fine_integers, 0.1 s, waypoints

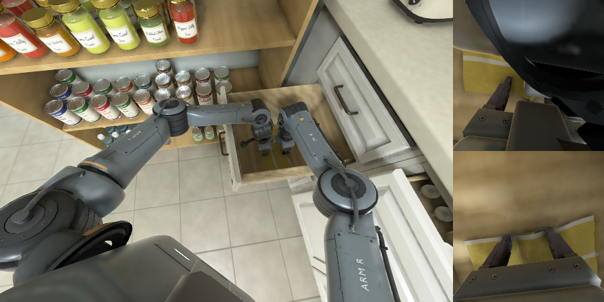R 625 -60 468, 16 -19 -97, -78 -63 0, 71. L 562 22 468, 17 -21 -96, -78 -62 0, 68. Base. Head 31 69. Camera 209 29 1179, 31 19 -93, 52 -85 0
62462,-5993,46774,27264,-12991,3387,7131,56229,2242,46765,27022,-13096,3661,6779,0,0,0,5480,12013

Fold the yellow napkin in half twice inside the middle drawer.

61928,-6151,46122,27210,-12993,3386,7122,55765,2170,46365,27011,-13149,3627,6778,-8,51,-2,5475,12011
